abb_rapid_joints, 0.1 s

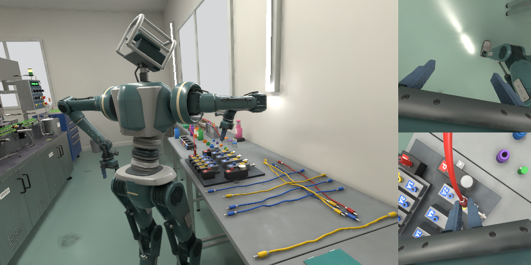R joints 84 49 -95 95 99 -69 -48, 485 -182 983, -1 31 -95, 100 2 0, 12. L joints 72 103 -146 126 -151 35 -126, 88 404 791, 0 -1 -100, 0 -100 1, 110. Torso joints 475. Base. Camera -743 -682 1332, 86 46 -22, 46 -88 -6
T_ROB_R: MoveAbsJ [84.4,48.7,-94.8,94.7,99.3,-68.7,-48.4], vmax, fine, tool0;
T_ROB_R: g_MoveTo 12.3;
T_ROB_L: MoveAbsJ [72.2,103.1,-146.5,126.4,-150.6,35.1,-125.7], vmax, fine, tool0;
T_ROB_L: g_MoveTo 110.0;
Set_torso [475.3];
Set_base [0.0,0.0,0.0];

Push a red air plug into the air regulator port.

T_ROB_R: MoveAbsJ [77.6,51.7,-89.3,98.1,107.4,-59.4,-52.5], vmax, fine, tool0;
T_ROB_R: g_MoveTo 0.0;
T_ROB_L: MoveAbsJ [72.2,103.1,-146.4,126.5,-150.5,35.1,-125.9], vmax, fine, tool0;
Set_base [0.1,0.0,0.0];
